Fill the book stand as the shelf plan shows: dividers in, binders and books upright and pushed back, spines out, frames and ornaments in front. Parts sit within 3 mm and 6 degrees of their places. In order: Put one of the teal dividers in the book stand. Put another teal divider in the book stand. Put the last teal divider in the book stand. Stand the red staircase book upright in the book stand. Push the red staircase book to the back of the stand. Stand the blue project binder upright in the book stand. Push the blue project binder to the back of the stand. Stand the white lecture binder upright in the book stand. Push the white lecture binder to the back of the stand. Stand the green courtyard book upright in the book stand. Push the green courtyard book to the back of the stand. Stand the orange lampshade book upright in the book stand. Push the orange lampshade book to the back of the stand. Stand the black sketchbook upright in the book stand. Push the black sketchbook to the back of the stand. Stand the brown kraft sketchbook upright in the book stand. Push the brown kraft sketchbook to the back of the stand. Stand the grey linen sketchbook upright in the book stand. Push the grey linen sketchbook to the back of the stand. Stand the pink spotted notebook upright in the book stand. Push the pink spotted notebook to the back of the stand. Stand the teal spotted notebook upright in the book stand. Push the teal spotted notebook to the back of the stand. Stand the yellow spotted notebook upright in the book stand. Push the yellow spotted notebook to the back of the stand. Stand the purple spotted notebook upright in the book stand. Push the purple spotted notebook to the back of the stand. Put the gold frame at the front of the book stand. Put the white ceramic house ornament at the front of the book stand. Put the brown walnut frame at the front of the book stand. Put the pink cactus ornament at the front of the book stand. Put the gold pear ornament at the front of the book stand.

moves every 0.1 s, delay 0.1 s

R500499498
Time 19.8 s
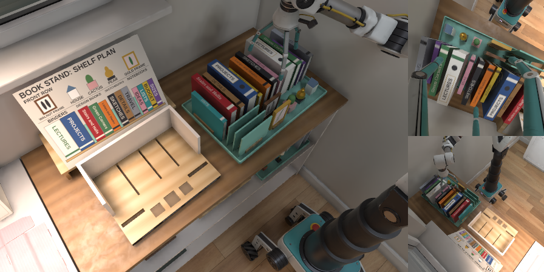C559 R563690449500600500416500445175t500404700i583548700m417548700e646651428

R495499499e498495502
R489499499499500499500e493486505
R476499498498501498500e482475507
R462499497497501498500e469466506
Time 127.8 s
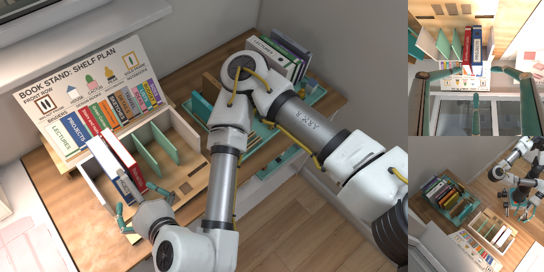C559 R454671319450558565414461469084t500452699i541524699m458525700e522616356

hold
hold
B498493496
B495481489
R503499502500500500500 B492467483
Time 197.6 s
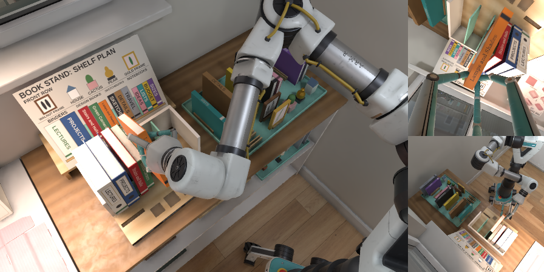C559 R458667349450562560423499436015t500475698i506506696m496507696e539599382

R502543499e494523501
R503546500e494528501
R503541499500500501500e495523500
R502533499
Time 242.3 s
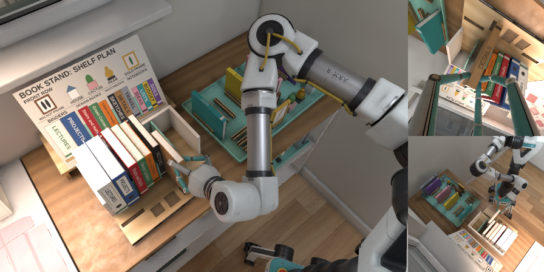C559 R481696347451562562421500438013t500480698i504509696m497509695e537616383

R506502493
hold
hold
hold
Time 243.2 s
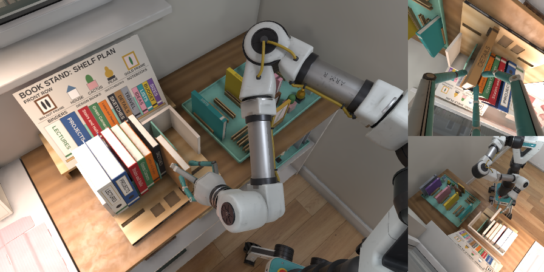C559 R483698343451562562421500438043t500467699i522513700m479512700e535618381

Rt500495500i512507499m488508499
Rt500500501i506503499
Ri502501500m498502500
hold
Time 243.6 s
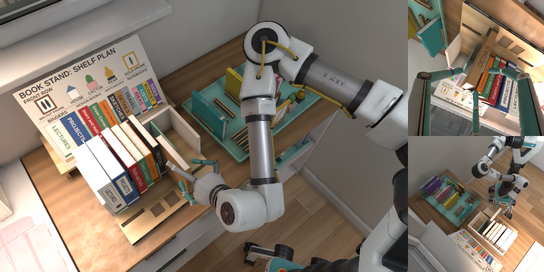C559 R483698344451562562421500438073t500457699i537521699m463521700e535618381

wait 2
R505502494
R509506489
R516512480
R521518473499501501500e484512479
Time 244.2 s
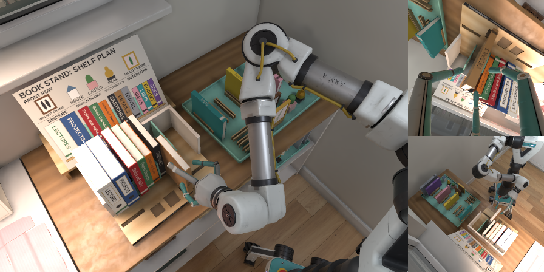C559 R485699342451562562421500438072t500457700i537521700m463521700e534620379

R523525473497503503500e482510475
R520530478495506506500e485516477
R514533486493509509500e493528488
R509536493490512512500e500536496
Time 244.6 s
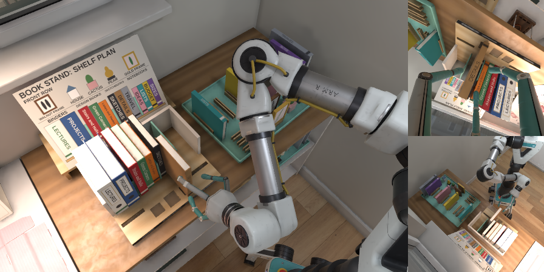C559 R492709333451562561419494442072t500457700i537521700m463521700e528626371

R507537498489513513500
R506536500489513514500
R505534500489512514500
R504530500490511512500
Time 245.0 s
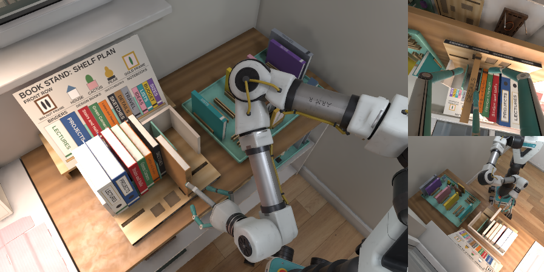C559 R494721333451562561414474457072t500457700i537521700m463521700e530640371

R501523503492508509500
R497515506495505506500
R490507513498503504500
R485502520
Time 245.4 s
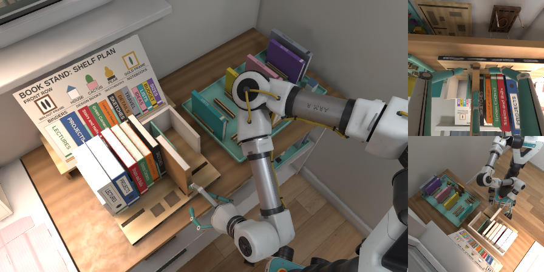C559 R494729334450562560413462467072t500457700i537521700m463521700e532646373

R479499526m498501500
R476499529m495502501
R475499529m494503501
R475499527m493504501
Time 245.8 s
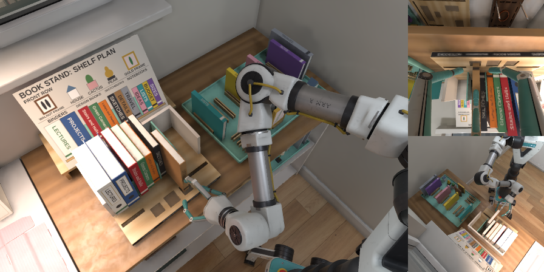C559 R488730342450562561413461469069t500457700i537521700m468519699e535643377

R479499523m493504501
R483499518m492505501
R490499511
R495498505m494504501
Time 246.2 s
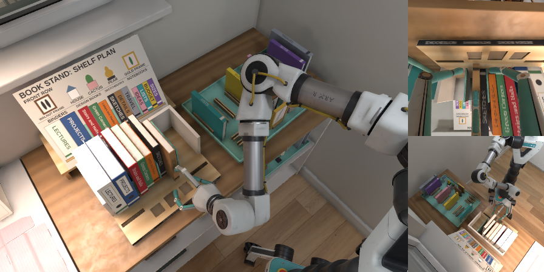C559 R481730350450562561413461469071t500457700i537521700m465520699e538640382

Rm494503501
hold
hold
hold
Rm496502500
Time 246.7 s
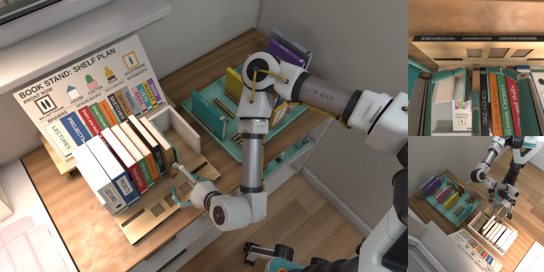C559 R479730351450562561414461469073t500457700i537521700m462522699e538640383

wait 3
R496499504m497502501
R492499509
R488499512
R488499513e508500509
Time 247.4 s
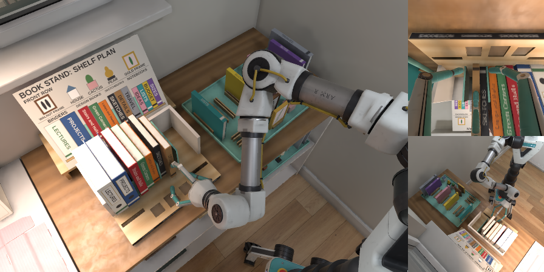C559 R478730353450562561414461469072t500457700i537521700m463521699e539639383

R490499511e510504510
R493500508e510507509
hold
Rm496503500
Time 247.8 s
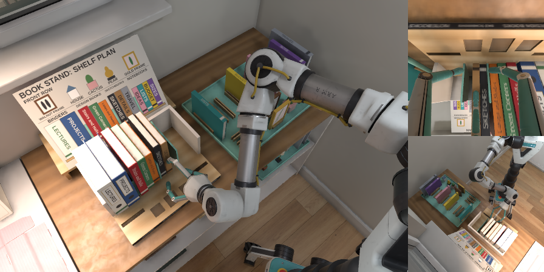C559 R474730356450562561414461469072t500457700i537521700m464521700e541640385

hold
hold
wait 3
R505498494t500506500i495497500m504498500
R510495490t500511500i490495500m509495500
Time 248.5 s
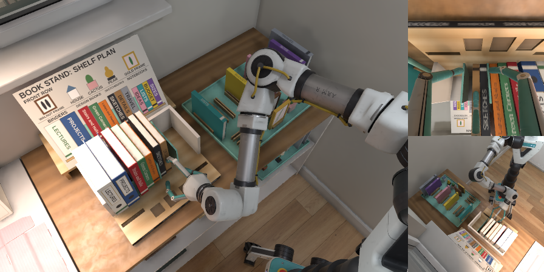C559 R474730357450562561414461469072t500458700i537521700m463521699e542641386

R517482490498499499500t500512500i489494500m510494500
R523468497497498497500t500505500i491495500m510494500
R528457512495497495500t500505500m504498500e530466534
R532455527494496494500m504498500e547459545
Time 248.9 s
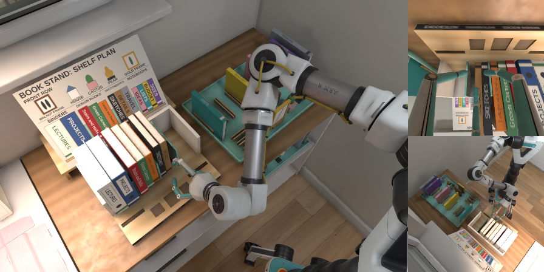C559 R480723355450564558413462468046t500470700i525514700m475515699e544639388

R533457540493495493500t500508498i491495498m508495498e568467552
R533461547492495492500t500501500i499500500m501499500e585477553
R532466552492495492500i502501500e596486548
R531471555492494492500m497502501e600490538
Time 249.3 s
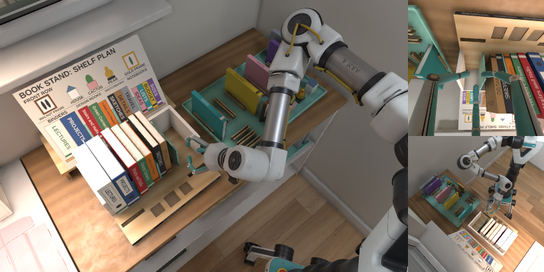C559 R491710368453573549412467466036t500475699i520512699m479512699e564627405

R530476558493494492500
R528480560494494492500
R527485562494494493500
R526490563494494493500
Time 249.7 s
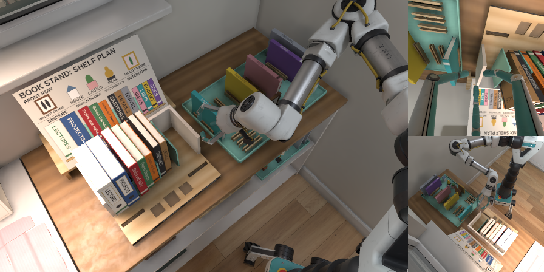C559 R502703389458582539412472463040t500474700i523513699m477513699e597624416

R526493563494494493500
R526496563495494493500
R526498563495494493500
R526500564496495494500
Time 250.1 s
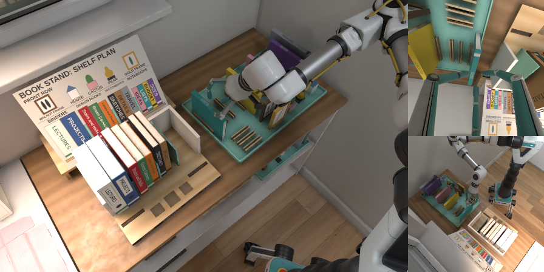C559 R511701411462588530412477458040t500474700i523513699m477513699e622624416

R526501563496495494500
R527502563496495494500
R528503562497494494500
R529503562497494494500
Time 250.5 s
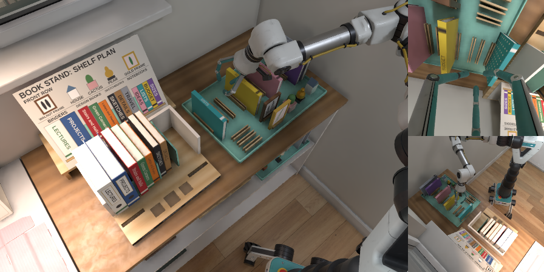C559 R520703433467592523414481454040t500474700i523513699m477513699e634625414

R530502561498495494500
R531502561498495494500
R533501560498495494500
R535500558498495494500
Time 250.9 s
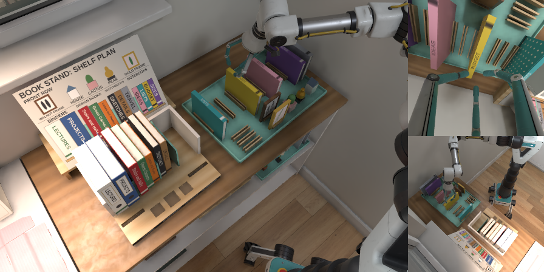C559 R530705454472595517416485448040t500474700i523513699m477513699e638625413

R537498556499495494500
R539497555499495494500
R541495554499495494500
R542494553500495494500
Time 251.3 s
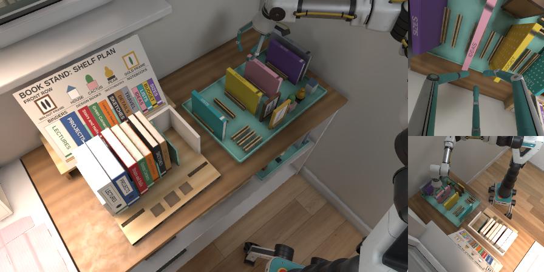C559 R543705474478597513418489444040t500474700i523513699m477513699e637624413

R544492550500496494500
R545492549500496494500e482495505
R547492547500496494500
R546493544501496494500
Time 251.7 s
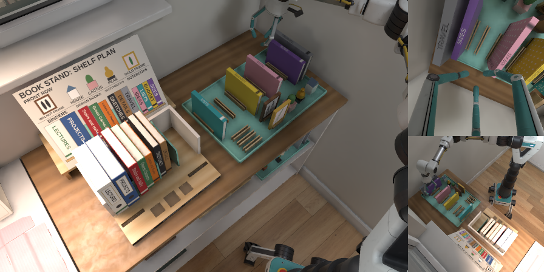C559 R559703493484598511421494439040t500474700i523513699m477513699e633623414

R541495537501497495500
R534497529501497496500
R526500520501498497500
R518503513
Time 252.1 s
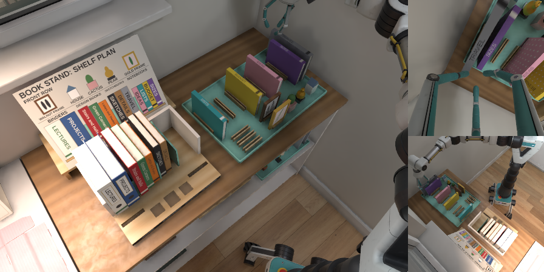C559 R573702506489599511423498436040t500474700i523513699m477513699e627622416

R511504506
R507504502501500499500
Re486496501
R502500498
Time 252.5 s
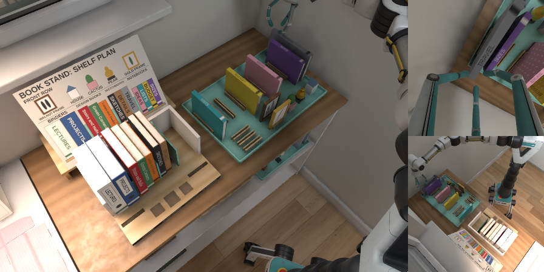C559 R576704509490599511424499435040t500474700i523513699m477513699e624623416

Re487495502
Re487495502
Re487495502
Re487495502
Re487495502
Re487495501
R501498496
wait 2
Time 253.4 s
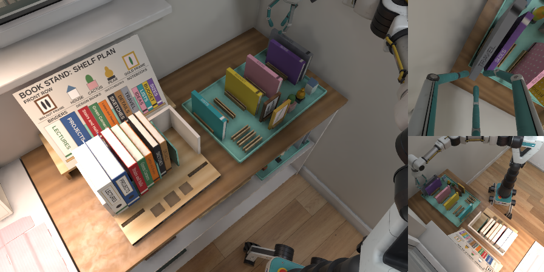C559 R577704509490599511424500435040t500474700i523513699m477513699e624623416

hold
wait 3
R500502496500500499500
R499506496501500498500
R499512497
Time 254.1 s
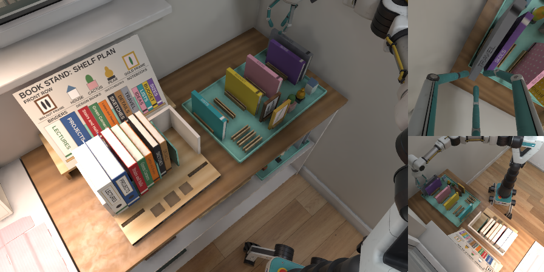C559 R576705509491599511424500435040t500474700i523513699m477513699e624623416

R500515497
R501517497
R501517497
R501516497
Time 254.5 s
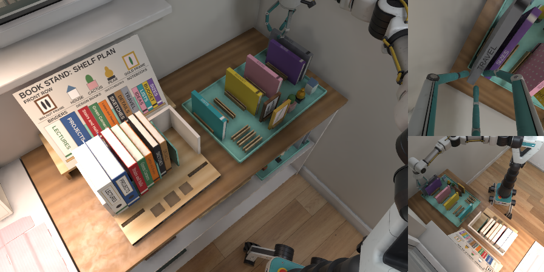C559 R576712509492599512424502435040t500474700i523513699m477513699e622624416

R501513497
R501508497
hold
hold
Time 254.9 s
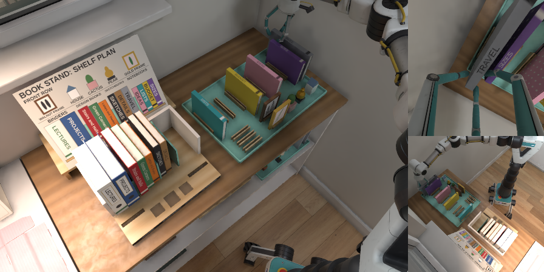C559 R576716509492599512424502435040t500474700i523513699m477513699e621625416

hold
Rt500503500i498499500m502499500
Rt500509500i493497500m507496500
Rt500511500i490495500m510494500
Rt500501500i492495500m504498500
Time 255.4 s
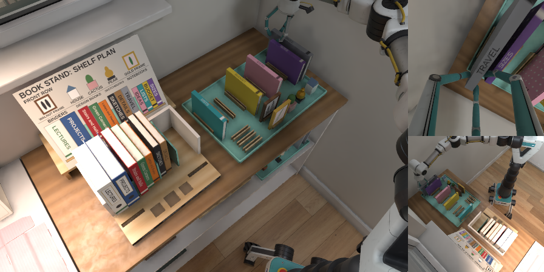C559 R576716509492599512424502435028t500480700i517511700m483511700e621625416

Rt500513495i488491495m513491495
Rt500526489i473483486m528482486
Rt500536484i463476478m538476478
Ri472476483m527476483
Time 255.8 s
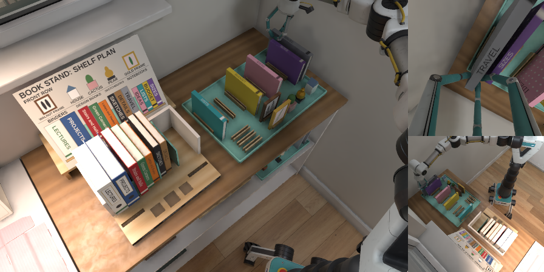C559 R576716509492599512424502435015t500481699i505510695m495510696e621625416

Rt500535485i478475485m522475485
Rt500533486i479474485m521474485
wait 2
R501490496t500534485i480474485m520473485
R501482496501500501500i481473486m519473486
R501470496
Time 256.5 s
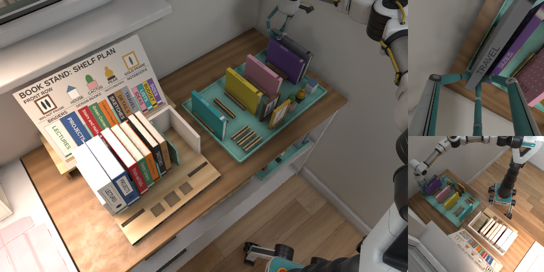C559 R576714509492599512424502435013t500480698i504509695m496509695e622625416

R502462496501500501500
R502456496501500502500t500536485i482474487m517474487
R501454496502500502500
R502451496503500502500i484473487m516473487
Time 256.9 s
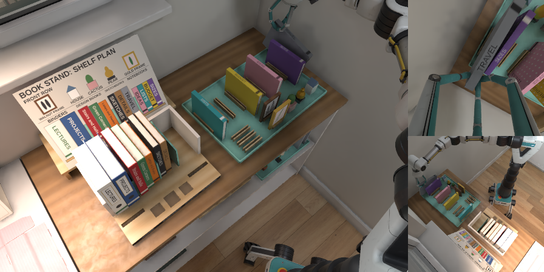C559 R576703509490599514424501436013t500480698i504508695m496508695e626623416

R502448496505499503500
R503442495508500506500i485473487m514473488
R504436494511500509500
R505431493513500512500t500537484i486473488m512473489
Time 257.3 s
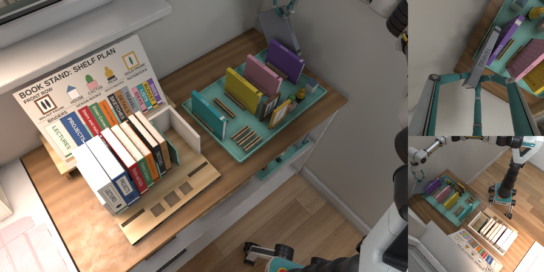C559 R576683509483596523424502436013t500479698i505508696m496508695e638622413

R504429492514499512500
R502430491512499510500
R497433488509500507500t500536485i473480483m526480483
R486449475505500504500
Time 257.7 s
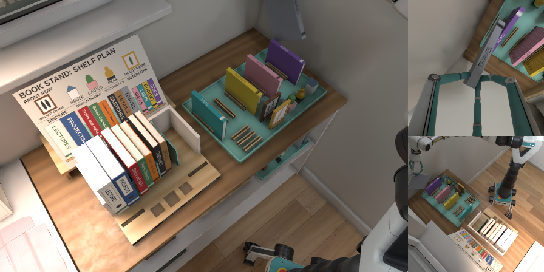C559 R577662508472590535424502435013t500479698i505507695m496507695e648623410

R474467460
R464483450500500501500
R459492445t500534486
R457496445
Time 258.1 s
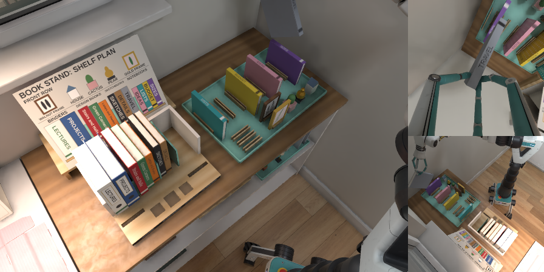C559 R567652496470588538423502436013t500480698i504509695m497509695e651623408

R457498445
R457498445
R457497445
R457497445500500501500
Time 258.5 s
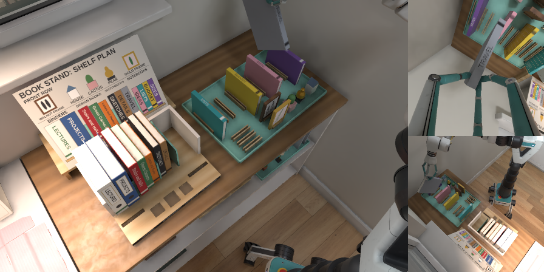C559 R550652475470588538423501436013t500480698i504509695m497509695e649622409

R457497445
R458497445500500501500
R458497445500500501500
R458497445501500501500
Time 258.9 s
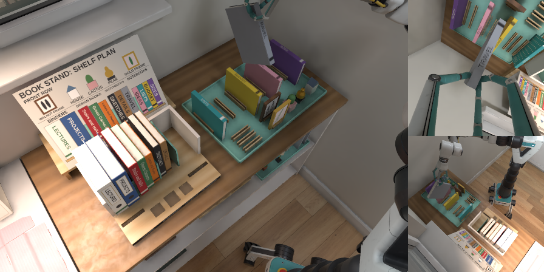C559 R537652459469587538423501436013t500480698i504509695m497509695e644621411

R458497445501500502500
R458498444502500502500
R459498444
R459497443502500502500
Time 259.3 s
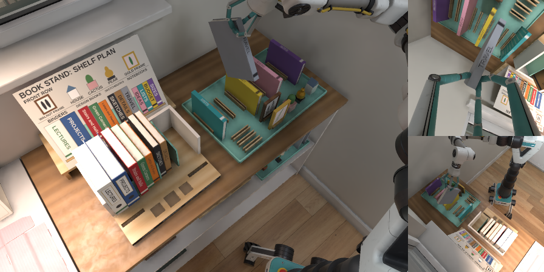C559 R522652440468586540423501436013t500480698i504509695m497509695e633620414

R460497443502500502500
R461497442503499503500
R462496442504499503500
R463496441504500504500
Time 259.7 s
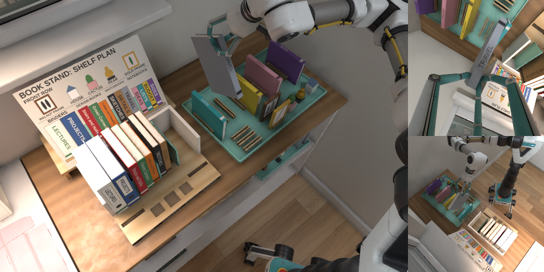C559 R506652419465584543423501436013t500480698i504509695m497509695e612620417

R463497441505500504500
R464497440505500505500
R465497439506500506500
R467497438507500507500
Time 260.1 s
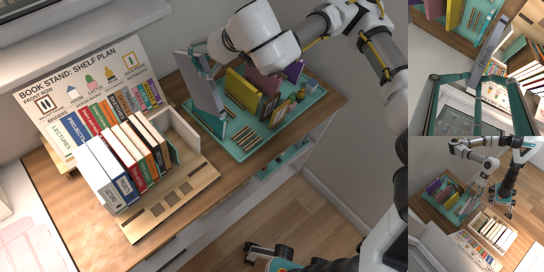C559 R494651402462580547423500436013t500480698i504509695m497509695e597620416

R468499437508500507500
R470500437509500507500
R472502439509499507500
R477504447508499507500
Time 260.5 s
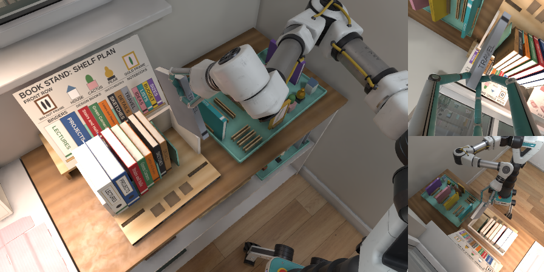C559 R482651381456572554423500436013t500480698i504509695m497509695e574622410

R483506457507500506500
R489506469506500505500
R494507479504500504500
R497506488
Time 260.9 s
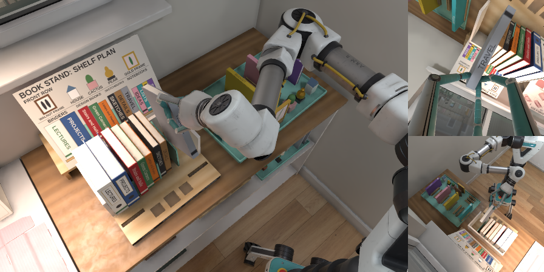C559 R476654368451564559423500436013t500480698i504509695m497509695e558624401

R499505492
R500502496501500500500
hold
hold
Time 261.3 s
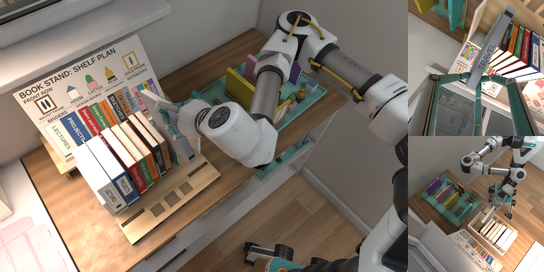C559 R475656366450563560423500436013t500480698i504509695m497509695e556625400

hold
hold
hold
Re512438503
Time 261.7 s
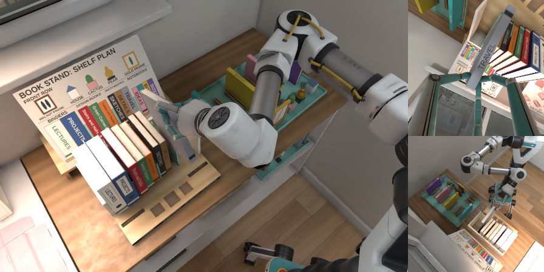C559 R475656366450563560423500436013t500480698i504509695m497509695e556624400

R501497499e515415501
hold
R504498501500501500500
hold
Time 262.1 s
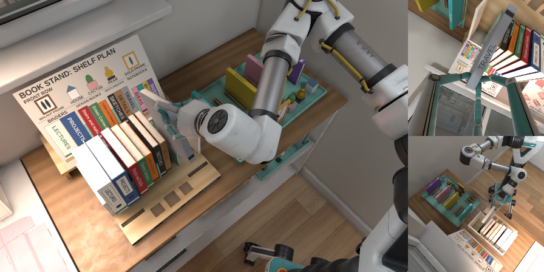C559 R475655366450562560423500436013t500480698i504509695m497509695e558605399

hold
hold
R502496498
hold
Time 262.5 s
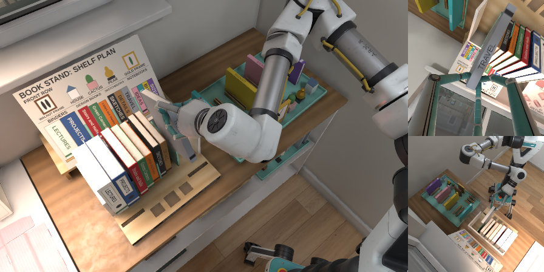C559 R475656366450562560423500436013t500480698i504509695m497509695e559603399

hold
hold
hold
R500498497
